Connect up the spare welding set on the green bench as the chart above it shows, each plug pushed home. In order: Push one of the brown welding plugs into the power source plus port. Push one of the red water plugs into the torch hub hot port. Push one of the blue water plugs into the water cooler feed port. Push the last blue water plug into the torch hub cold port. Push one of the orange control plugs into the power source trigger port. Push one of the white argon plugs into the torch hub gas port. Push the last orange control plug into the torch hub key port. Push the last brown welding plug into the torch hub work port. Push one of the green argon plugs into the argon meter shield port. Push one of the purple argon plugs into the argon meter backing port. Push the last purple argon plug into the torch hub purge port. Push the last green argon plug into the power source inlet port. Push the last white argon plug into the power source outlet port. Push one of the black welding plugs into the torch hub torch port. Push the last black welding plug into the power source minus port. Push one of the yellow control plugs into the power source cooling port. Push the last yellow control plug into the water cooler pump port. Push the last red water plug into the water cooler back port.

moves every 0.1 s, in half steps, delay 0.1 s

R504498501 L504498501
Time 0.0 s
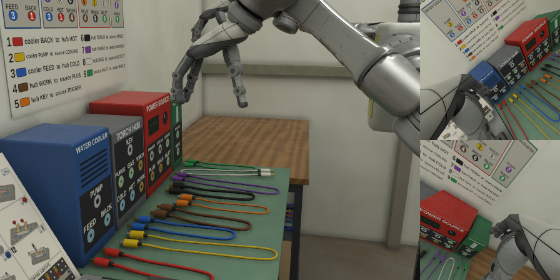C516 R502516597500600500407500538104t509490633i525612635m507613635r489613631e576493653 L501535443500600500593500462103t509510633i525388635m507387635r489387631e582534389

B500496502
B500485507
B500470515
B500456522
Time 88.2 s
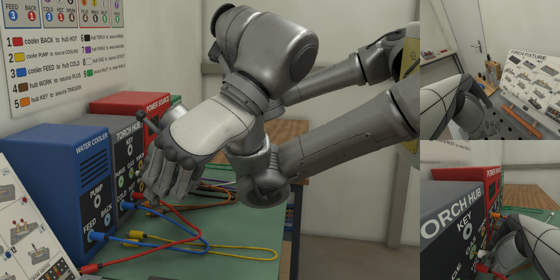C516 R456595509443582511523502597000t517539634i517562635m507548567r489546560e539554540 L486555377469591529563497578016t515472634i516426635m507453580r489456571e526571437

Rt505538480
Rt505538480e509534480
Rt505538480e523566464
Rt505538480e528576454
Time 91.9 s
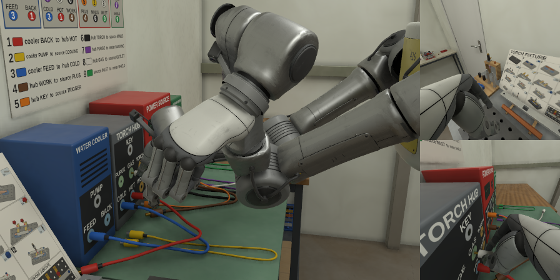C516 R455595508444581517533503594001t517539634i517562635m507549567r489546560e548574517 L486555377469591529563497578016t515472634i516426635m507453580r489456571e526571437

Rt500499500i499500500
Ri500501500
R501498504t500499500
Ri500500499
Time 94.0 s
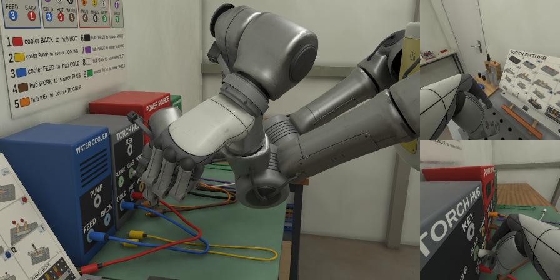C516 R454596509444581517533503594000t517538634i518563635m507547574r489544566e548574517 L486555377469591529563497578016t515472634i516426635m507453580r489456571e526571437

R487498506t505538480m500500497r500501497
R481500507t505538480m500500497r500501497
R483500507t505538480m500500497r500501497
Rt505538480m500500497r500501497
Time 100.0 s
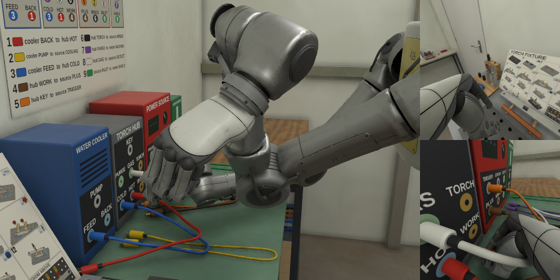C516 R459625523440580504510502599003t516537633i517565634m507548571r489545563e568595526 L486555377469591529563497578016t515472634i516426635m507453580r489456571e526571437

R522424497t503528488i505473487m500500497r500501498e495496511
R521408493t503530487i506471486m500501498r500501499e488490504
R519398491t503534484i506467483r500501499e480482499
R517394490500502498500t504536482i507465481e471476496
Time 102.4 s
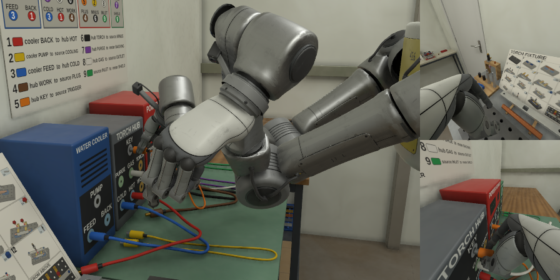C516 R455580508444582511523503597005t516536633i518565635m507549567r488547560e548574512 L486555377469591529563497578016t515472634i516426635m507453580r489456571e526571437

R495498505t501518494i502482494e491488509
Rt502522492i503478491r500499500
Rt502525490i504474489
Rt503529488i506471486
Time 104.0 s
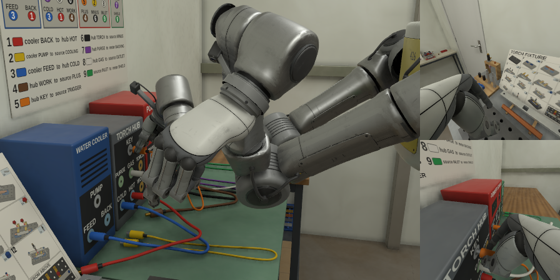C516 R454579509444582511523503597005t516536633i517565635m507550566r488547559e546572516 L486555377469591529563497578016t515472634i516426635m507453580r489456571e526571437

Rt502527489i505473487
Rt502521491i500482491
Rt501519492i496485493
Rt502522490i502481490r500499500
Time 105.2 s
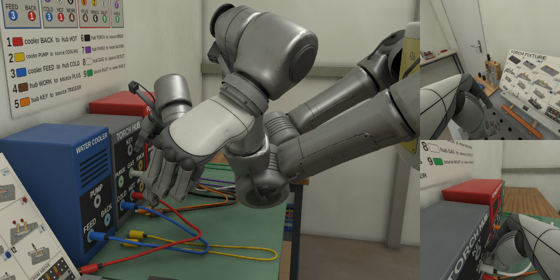C516 R453579509444582511523503597000t517543634i518556635m507547580r489543571e547573515 L486555377469591529563497578016t515472634i516426635m507453580r489456571e526571437

R536460501t502517494i503483493r500500497e520522445
R494510501t501506498i501493498m500500497r500500497e490490518
Rt500501499i500498499m500500497r500500497
Ri499498499m500500497r500500497
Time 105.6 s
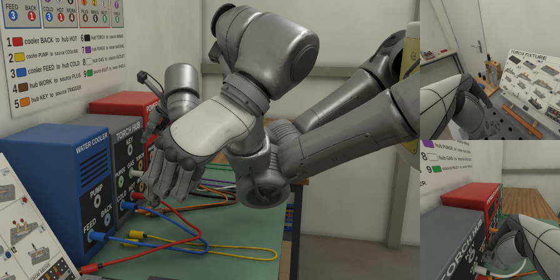C516 R455577509444582511522502597000t517544634i518556636m507547575r489543566e547574513 L486555376469591529563497578016t515472634i516426635m507453580r489456571e526571437

R503498504498500500500m500500497r500501498
hold
R510490499e503500490
R528466500t500497500i500504501m500500502r500500502e515512453
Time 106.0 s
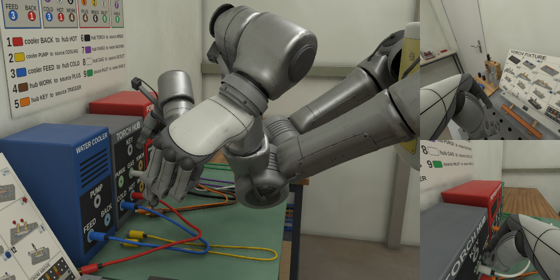C516 R455577509444582510522503597000t517543634i518556635m507547573r489544564e548574513 L486555377469591529563497578016t515472634i516426635m507453580r489456571e526571437

R550448509500498500500t498489500i499513501m500500505r500499505e527524433
R568456537500494498500t497484500i498519501m500500507r500499506e536538456
R576474566501492496500i498515499m500500502e539546490
R577484584501490496500i499508499m500500502e536546513
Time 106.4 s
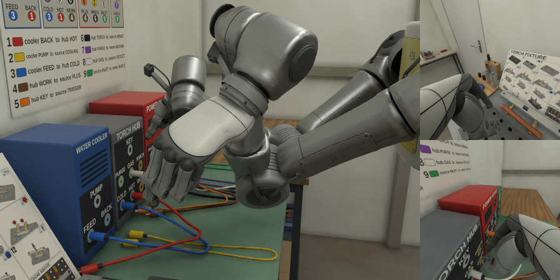C516 R466569513444583507519504598012t515531634i517571637m507547578r490543570e555582504 L486555376469591529563497578016t515472634i516426635m507453580r489456571e526571437

R575486584501490496500m500500502r500500501e533540519
R573486582501490496500e529534520
R573486582503490493500e525528521
R575484582503490493500t500501500e521524521
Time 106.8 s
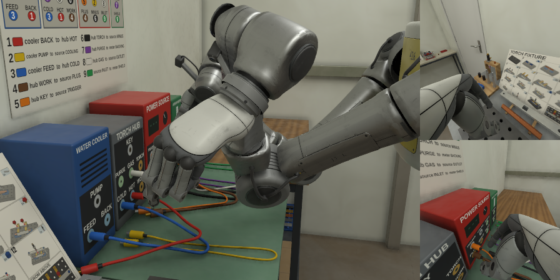C516 R481566530446584503511504599019t515526634i516575636m507547580r489543571e562590508 L486555377469591529563497578016t515472634i516426635m507453580r489456571e526571437

R575484582501488494500e519520519
R575486584501488496500e515516518
R575486584501488496500e510512517
R575486582501490494500e504504516
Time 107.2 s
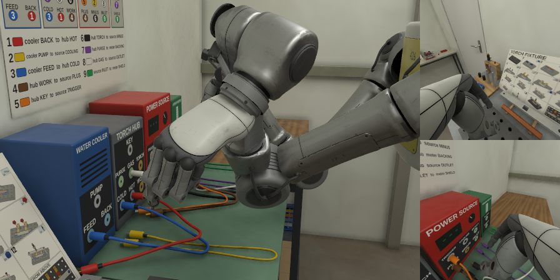C516 R496563547449586498502503600018t515527634i516575636m507547580r489543571e565593512 L486555377469591529563497578016t515472634i516426635m507453580r489456571e526571437

R574484580501490494500e498498512
R575484582501488494500e489492510
R575484582501488496500e481484509
R575484582501488496500e473476508
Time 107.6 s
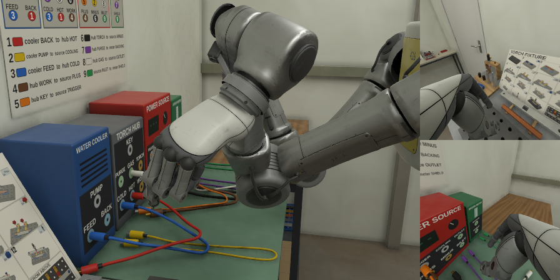C516 R511560564452588494493503600018t515527634i516575636m507547580r489543571e563591514 L486555377469591529563497578016t515472634i516426635m507453580r489456571e526571437

R574484580503490493500e463464507
R574484580503490493500e453452511
R575484582501490494500e444440518
R575484582501488494500e439428527
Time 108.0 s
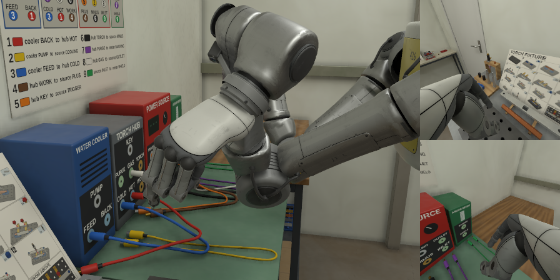C516 R526557581456589490484503599018t515527634i516575636m507547580r489543571e554582517 L486555377469591529563497578016t515472634i516426635m507453580r489456571e526571437

R567484573503490495500e444426532
R543490542503494495500e466452519
R518494516
hold
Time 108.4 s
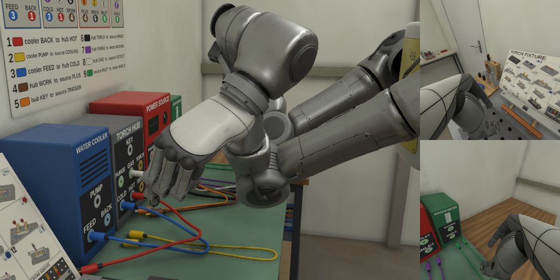C516 R537556593459590488478503597018t515527634i516575636m507547580r489543571e546571521 L486555377469591529563497578016t515472634i516426635m507453580r489456571e526571437

hold
R502498500500500500500
B500495500
B500487500
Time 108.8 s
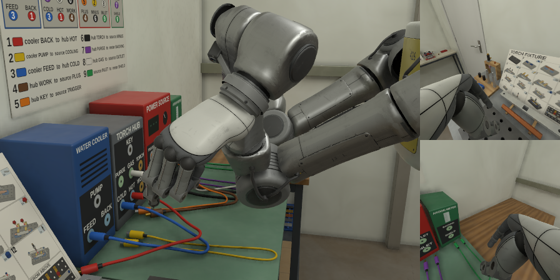C516 R537555593459591488478503598018t515527634i516575636m507547580r489543571e546571522 L486555377469591529563497578016t515472634i516426635m507453580r489456571e526571437

R503500504 B500478500
B500469500
B500460500
B500453500
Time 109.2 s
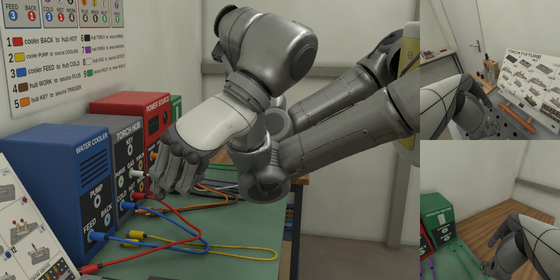C516 R539555602459591488478503598018t515527634i516575636m507547580r489543571e549572534 L488555387469591529563497578016t515472634i516426635m507453580r489456571e529571449

B500447499
B500441499
B500436499
B499431500
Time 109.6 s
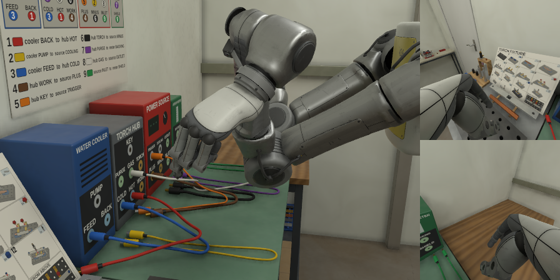C516 R544555625459591488478503598018t515527634i516575636m507547580r489543571e554572557 L493555409469591529563497577016t515472634i516426635m507453580r489456571e534571473

B499429500
B500428499
B500427499
B500427499
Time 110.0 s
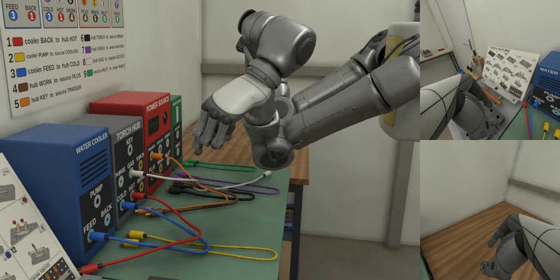C516 R552555655459591488479503598018t515527634i516575636m507547580r489543571e562571587 L500555439469591529563497577016t515472634i516426635m507453580r489456571e541571502

B500430499
B500433499
B500437500
B500442500
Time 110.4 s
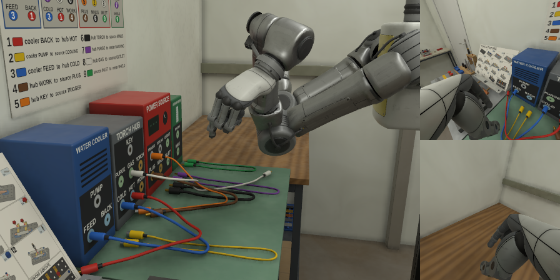C516 R559555683459591488479503598018t515527634i516575636m507547580r489543571e568571615 L507555468469591529563497577016t515472634i516426635m507453580r489456571e548571530

B500448500
B500455499
B500463499
B499472500
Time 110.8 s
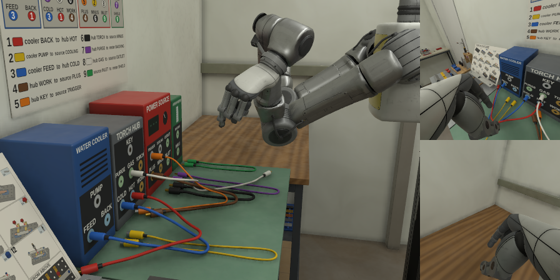C516 R564556704459591488479503598018t515527634i516575636m507547580r489543571e573571634 L512555489469591529563497577016t515472634i516426635m507453580r489456571e552571549

B499480500
B500489500
hold
hold
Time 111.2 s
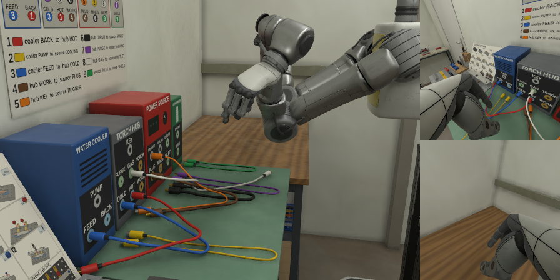C516 R566555711459590488479503598018t515527634i516575636m507547580r489543571e574571639 L514555495469591529563497577016t515472634i516426635m507453580r489456571e554571554

hold
hold
hold
hold
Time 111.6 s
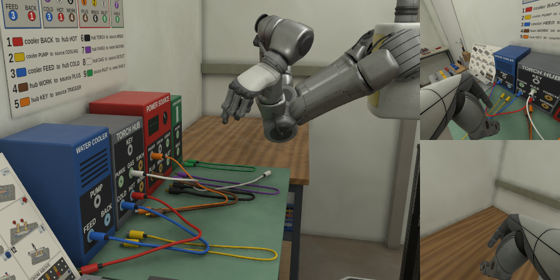C516 R566555710459591488479503598018t515527634i516575636m507547580r489543571e574571639 L513555495469591529563497577016t515472634i516426635m507453580r489456571e554571554

hold
hold
L476530514503486504500t501497500i500504500e540544512
L449560528503470508500t500495499i500504499e579584515
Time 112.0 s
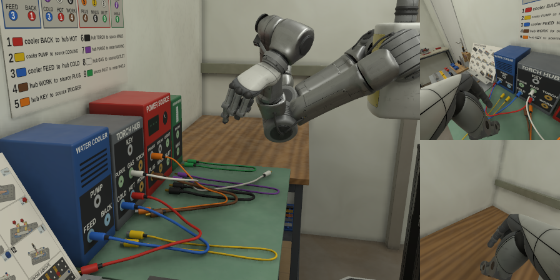C516 R566555710459591488479503598018t515527634i516575636m507547580r489543571e574571639 L511557495467590528561497579015t515472634i516427635m507453580r489456571e556574555

L435576538503464510500t501483495i502517495m500500498r500500498e594596511
L433576540504464512500t500499500i500502500m500499500r500501500e589586497
L435578540506464511500t500495499i501506499m500500499r500500499e579574485
L435576538506464511500t500486495i502513495m500500497r500499497e565562472
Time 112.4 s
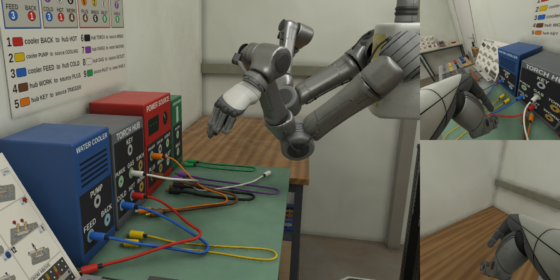C516 R565555710459591488479503598018t515527634i516575636m507547580r489543571e574572639 L499571502458588521541498591003t516463633i517435634m507453579r489457571e573592555

L435566538504464514500t499503501i499498501m500500501r500500501e545546463
L435556538502464514500t498509503i498490503e522532456
L435542540502464512500e500516460
L435534540502464512500t499505501e481498464
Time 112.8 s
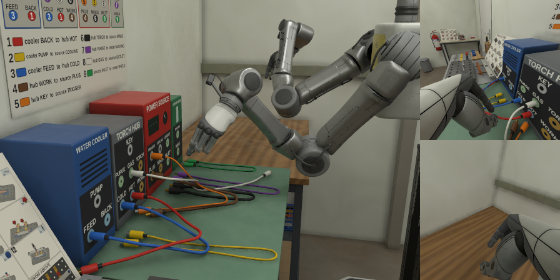C516 R566555710459591488479503598018t515527634i516575636m507547580r489543571e574572639 L482585510446584508512498599008t516467634i516432635m507453580r489457571e579598547

L435526538502464512500e467486468
L436528535502464512500e458478476
L442548533501468510500e462482477
L451572527501474508500e475488481
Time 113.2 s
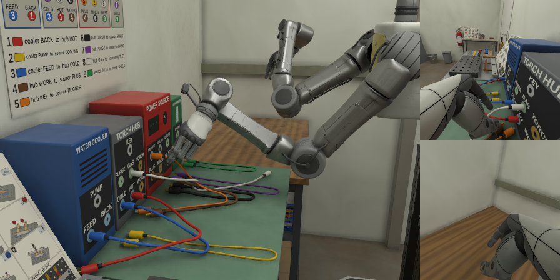C516 R566555710459591488479503598018t515527634i516575636m507547580r489543571e574572639 L470591517440580495489498599010t515468634i516431635m507453580r489457572e571595541

L468592517501484506500e494498489
L485594508e509506493
L498564502502500502500
hold
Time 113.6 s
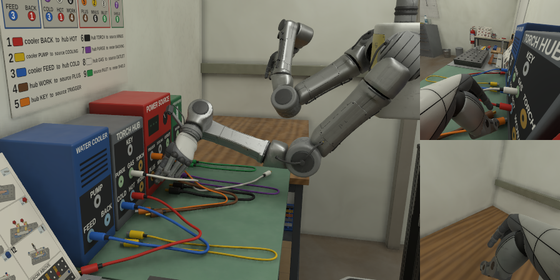C516 R565555710459591488479503598018t515527634i516575636m507547580r489543571e574571639 L464609519439578488478498598010t515468634i516431635m507453580r489457572e572596539

hold
L502498500
L500504498
L487526494500502500500
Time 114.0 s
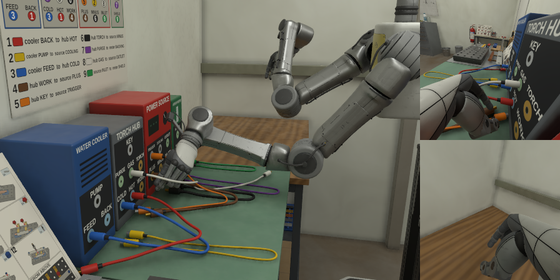C516 R566555710459591488479503598018t515527634i516575636m507547580r489543571e574571639 L464610520438578489479497598010t515468634i516431635m507453580r489457572e572596539

L476548489500504500500
L475550483500504500500
L481538481
L493528479
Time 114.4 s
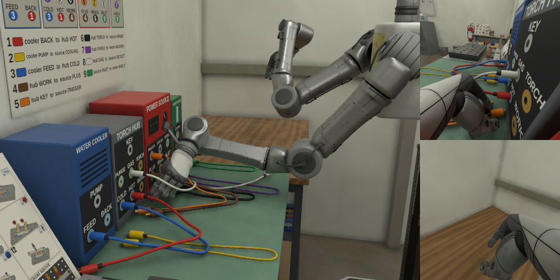C516 R565555710459591488479503598018t515527634i516575636m507547580r489543571e574571639 L459619517438578490481497598010t515468634i516431635m507453580r489457572e570595537

L501524480
L500520488
L495518497i500499500
L494516503m499500500
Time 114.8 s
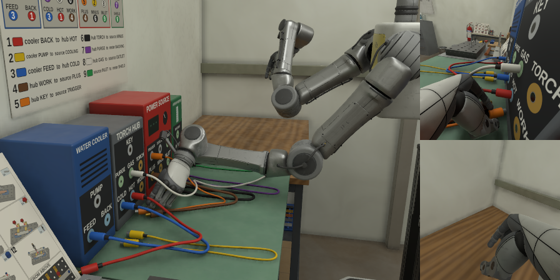C516 R566555710459591488479503598018t515527634i516575636m507547580r489543571e574571639 L458623515438578490481498598010t515468634i517431635m507453580r489457572e570595535

L493514507
hold
hold
hold
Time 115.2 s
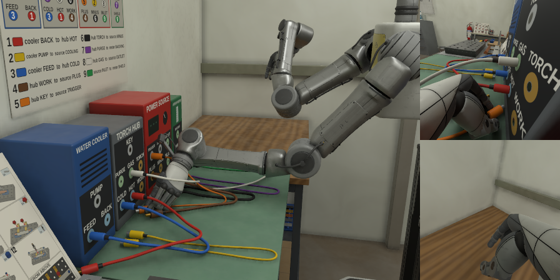C516 R565555710459591488479503598018t515527634i516575636m507547580r489543571e574571639 L457625516438578490481498598010t515468634i517431635m506453581r489457572e569594536

hold
Lt500498500i500501500
Lt501496500i500504500
Lt501496500
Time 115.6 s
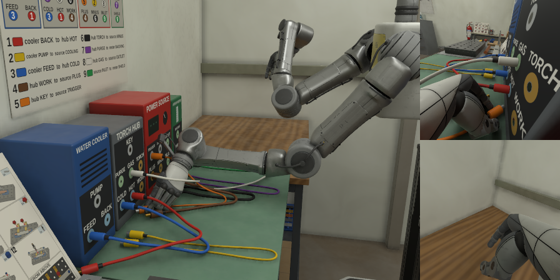C516 R566555710459591488479503598018t515527634i516575636m507547580r489543571e574571639 L457625516438578490481498598008t516467634i517432635m506453581r489457572e569595536

Lt500501500i499500500
Lt501484495i502516495m500500498r500499498
L500502502t504469488i506530487m501500496r500500497
Lt505459480i508539479r500500497
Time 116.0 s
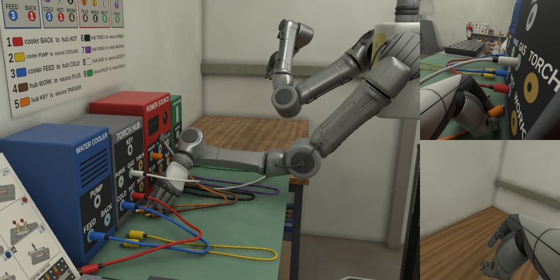C516 R566555710459591488479503598018t515527634i516575636m507547580r489543571e574571639 L457625516438578490481497598005t516465634i517433635m506453579r489456570e569594536

Lt505461481m500500497r500500497
Lt505462481m500500497r500500497
L504500512500504500500t505463481i508539479m500500497r500500497
L508498527500506500500t505462481i508540479m500500497r500500497
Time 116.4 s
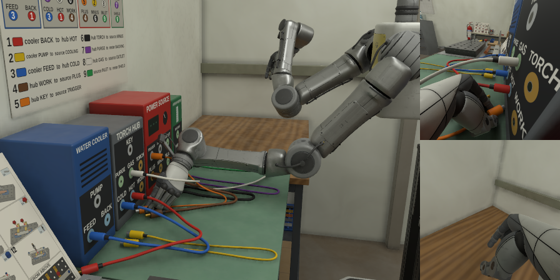C516 R566555710459591488479503598018t515527634i516575636m507547580r489543571e574571639 L457626516438578490481498598003t517462633i517433635m507452575r489457566e570595536

L512496539502508502500t505462481m500500497r500499497
L513494545502510502500t505463481m500500497r500499497
L515478534500508500500t505463481m500500497r500499497
L521454519t505463481m500500497e507506503
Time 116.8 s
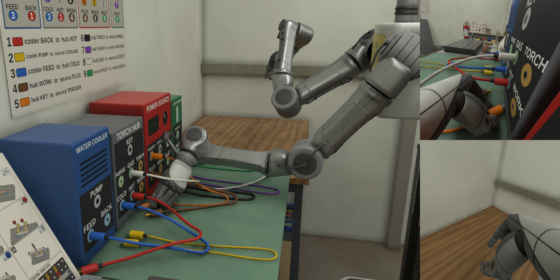C516 R566555710459591488479503598018t515527634i516575636m507547580r489543571e574571639 L460624524438578494487497599002t517461633i517433635m507452571r489455562e573597539

L523430505t505463481m500500497r500499498e499506480
L521414495500502500500t504467484i507537481m500499498e488500461
L517404491t505464481i508540478r500498499e482492470
L517402491500502500500t505463481e478486487
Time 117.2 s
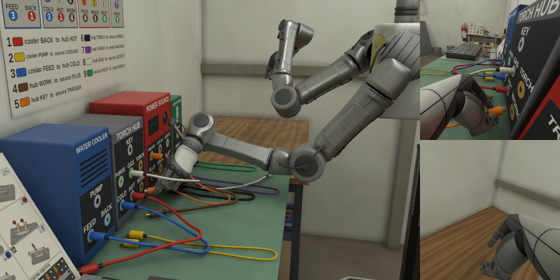C516 R566555710459591488479503598018t515527634i516575636m507547580r489543571e574571639 L463610524438578495488497599002t517461633i517433635m507452568r489454560e572597534

L514400488500506500500t505463481
L512402482500508498500t504464481
L505424467500516498500t504464481
L497456450500526498500t504463481
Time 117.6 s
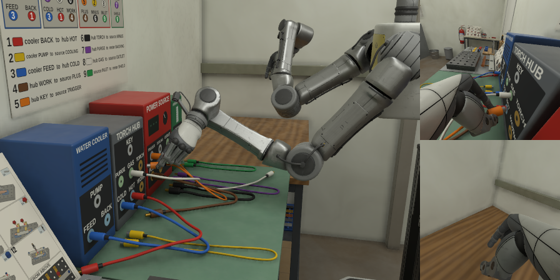C516 R566555710459591488479503598018t515527634i516575636m507547580r489543571e574571639 L466590521438578498493497600002t517461633i517433635m507451568r489453560e569595531

L493470438499532496500t504467484i507537481m500500499
L493462434499532496500t503471487i506534485
L484458448500528498500t504467484i507537482e482486446
L473468470500520500500t503474489i505530487e476480471
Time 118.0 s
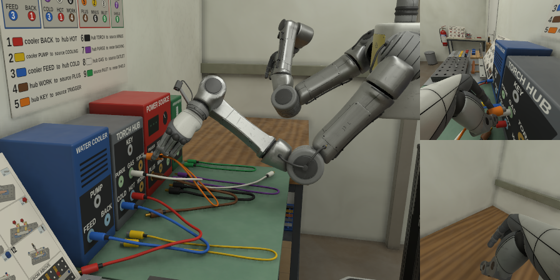C516 R565555710459591488479503598018t515527634i516575636m507547580r489543571e574571639 L464583510441580512515497599002t517461633i517433636m507451567r489453560e567595520

L474480488500510500500t502480492i504524490e479482497
L488492498t502478491i504526489
Lt502479492i503524490
Lt502483494i501520492
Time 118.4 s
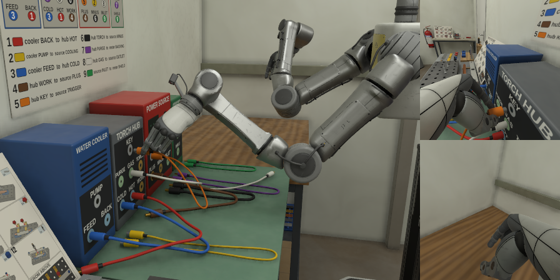C516 R565555710459591488479503598018t515527634i516575636m507547580r489543571e574571639 L459580507442580516522497598003t517462633i518434636m507451567r489453560e565592519

Lt502482494i504519493
Lt502482494i503519493
L497498505t502482494
L492496511t502481493
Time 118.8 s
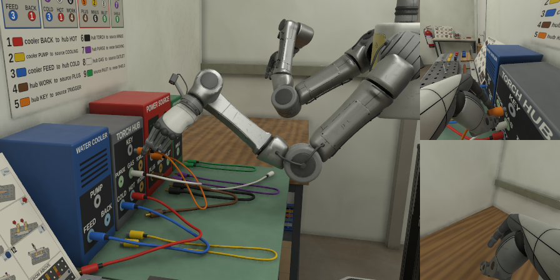C516 R566555710459591488479503598018t515527634i516575636m507547580r489543571e574571639 L459580507442580516522497598004t516463634i517434635m507451567r489453560e564592520

L492496511t502481493
Lt502481493
Lt502481494
Lt502481494
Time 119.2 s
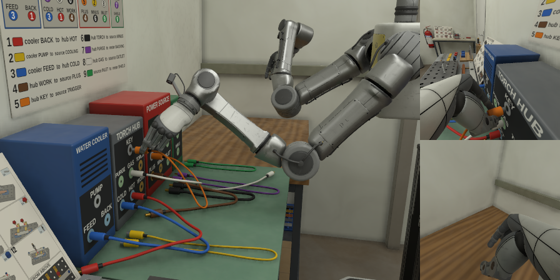C516 R565555710459591488479503598018t515527634i516575636m507547580r489543571e574571639 L458580509442580516522497598004t516463634i517434635m507451567r489453560e564591520

Lt502481493
Lt502481493
Lt502481493
Lt502482493
L502496500t502482493
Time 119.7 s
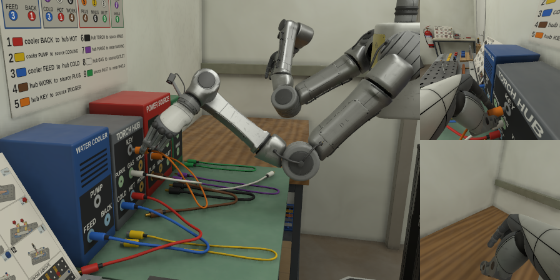C516 R565555710459591488479503598018t515527634i516575636m507547580r489543571e574571639 L458580509442580516522497598003t516463634i517434635m507451567r489453560e564591520

L500496500t502481493
L496496501t502481494
L492498503t502481494
L492498503t502481494
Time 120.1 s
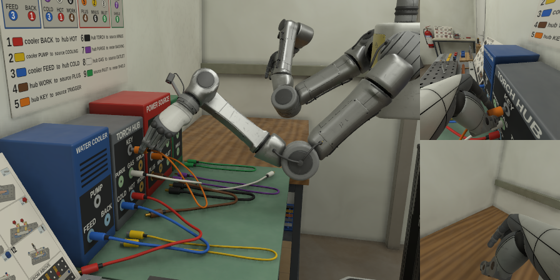C516 R566555710459591488479503598018t515527634i516575636m507547580r489543571e574571639 L457580509442580516522497598004t516463634i517434635m507451567r489453560e563591521

L494498503t502481493
L496496501t503479492i504521492m500500501
Lt503475490i504525490
Lt503471488i505528488
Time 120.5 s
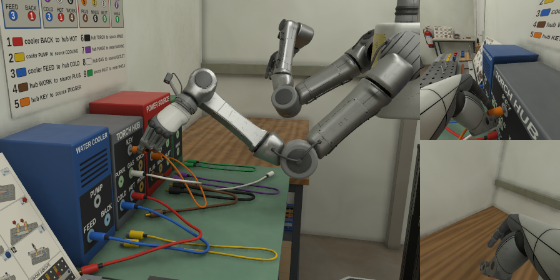C516 R566555710459591488479503598018t515527634i516575636m507547580r489543571e574571639 L456580509442580515522497598003t516463634i517434635m507451568r489453560e562590521

Lt504468485i506532485
Lt505463481i508537481
L504500499t505461480i507539479
L508500497t505462480
